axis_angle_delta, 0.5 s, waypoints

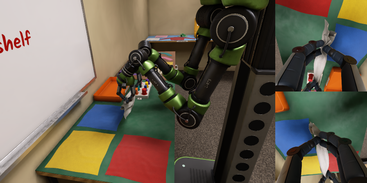R 491 -66 183, 0 0 -100, -100 7 0, 0, tips 0 -10 144, 12 4 146, -12 2 146. L 489 99 181, 0 0 -100, 100 9 0, 0, tips 0 12 144, 12 -1 146, -12 -2 146. Base. Camera 252 822 614, 22 -86 -46, -98 -21 -6

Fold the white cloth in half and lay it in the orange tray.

right position: 6.7 0.0 0.9; rotation: -0.07 -0.91 -0.41 0.3; thumb: 0.0 0.4 -0.1; index: 0.0 -0.5 -0.2; middle: 0.0 -0.3 -0.1
left position: 6.7 0.0 0.9; rotation: -0.17 -0.03 0.98 0.4; gripper: 0.0; thumb: 0.0 -0.5 -0.2; index: 0.0 0.5 -0.2; middle: 0.0 0.4 -0.2
base: 0.0 0.0 0.0
